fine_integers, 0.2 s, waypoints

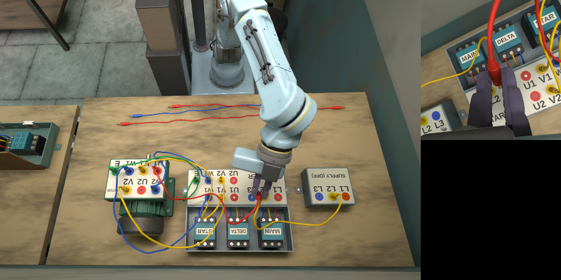R 105 -639 224, -18 -63 -76, -96 27 1, 10. Base. Camera 13 -753 779, -3 40 -92, 100 -1 -4
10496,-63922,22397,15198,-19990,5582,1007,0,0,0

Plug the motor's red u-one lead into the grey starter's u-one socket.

7896,-63343,18177,16623,-18791,6350,0,-3,3,-1
